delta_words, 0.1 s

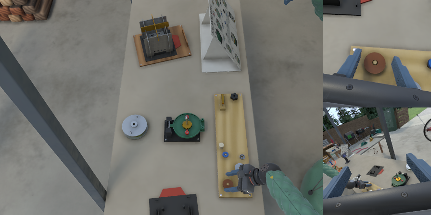R 334 923 1090, -74 7 -66, -66 12 75, 110. L 134 1441 549, -72 68 14, 20 0 98, 61. Camera 1484, -9 83 55, 99 10 0

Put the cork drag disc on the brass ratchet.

R right 0 tipaway 0 L down 10 tipaway 0
